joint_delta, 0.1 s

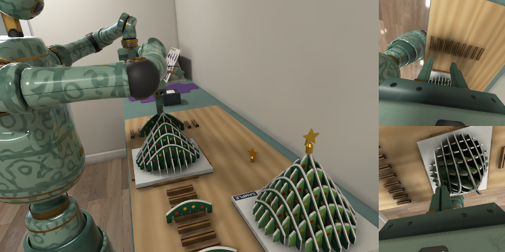R joints 94 9 -84 92 -132 118 42, 440 17 184, 0 0 -100, 0 -100 0, 2. L joints 112 64 -85 123 151 -127 16, 380 280 277, 0 0 -100, 100 0 0, 40. Torso joints 345. Base. Camera 347 -852 472, 20 90 -38, 97 -25 -8

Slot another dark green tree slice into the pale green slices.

R481501492500490483508498 B500500500
